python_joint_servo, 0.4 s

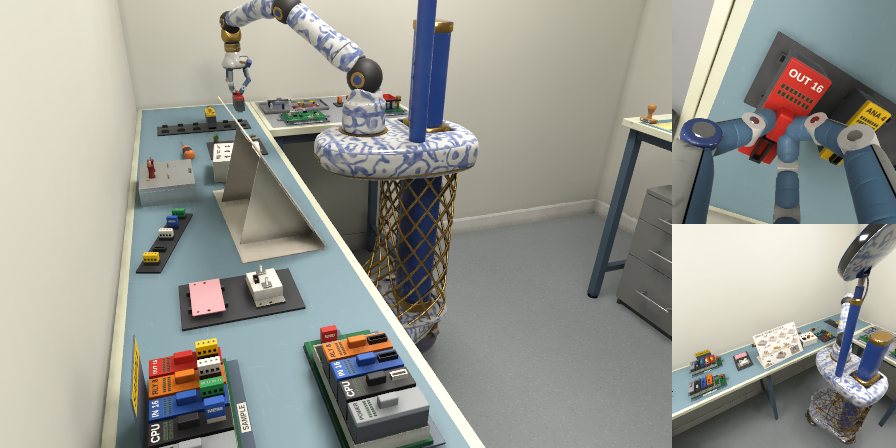R joints 45 50 -21 59 16 73 -63, 398 -489 136, -2 0 -100, 100 -1 -2, 6, tips 0 -15 146, 5 7 143, -5 7 143. Torso joints 581. Base. Camera 645 1539 578, -27 -85 -45, -95 30 0
arm.servo_j([0.783, 0.881, -0.365, 1.034, 0.278, 1.279, -1.091])
arm.gripper.move(0.006)
arm.move_thumb(0.000, -0.015, 0.146)
arm.move_index(0.005, 0.007, 0.143)
arm.move_middle(-0.005, 0.007, 0.143)
torso.move(0.581)
base.move(0.000, 0.000, 0.000)

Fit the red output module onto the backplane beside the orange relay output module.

arm.servo_j([0.620, 0.656, -0.374, 1.268, 0.302, 1.218, -0.872])
arm.gripper.move(0.024)
arm.move_thumb(0.000, 0.013, 0.128)
arm.move_index(-0.020, -0.011, 0.119)
arm.move_middle(0.021, -0.012, 0.119)
